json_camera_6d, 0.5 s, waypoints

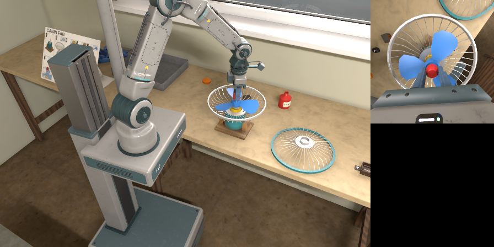R 222 -121 1320, 4 75 67, 3 66 -75, 31. Base. Camera 1753, -5 -75 -66
{"arm": {"position": [0.222, -0.121, 1.320], "rotation": [0.999, -0.051, -0.005, 0.030, 0.665, -0.747], "gripper": 0.031}, "base": [0.000, 0.000, 0.000]}

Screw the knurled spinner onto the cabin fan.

{"arm": {"position": [0.224, -0.120, 1.320], "rotation": [0.448, 0.576, -0.684, -0.893, 0.325, -0.311], "gripper": 0.000}, "base": [0.000, 0.000, 0.001]}
